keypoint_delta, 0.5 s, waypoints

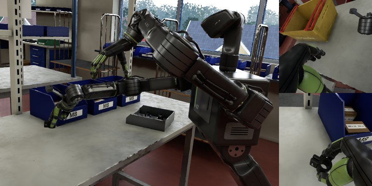R -367 473 1158, -39 92 -11, -29 0 96, 22, tips 15 28 124, 25 64 125, 6 66 125, -10 41 57, -22 40 52. L -86 183 929, 0 100 0, 99 0 15, 96, tips 15 12 123, 21 -106 124, 4 -106 125, -13 -107 122, -28 -104 102. Camera 528, 2 25 97, 100 -8 0

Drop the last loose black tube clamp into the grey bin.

R578440560500500509506500480t502522493i498489496m500489496r499502499l500502498 L501500501499500500499499500
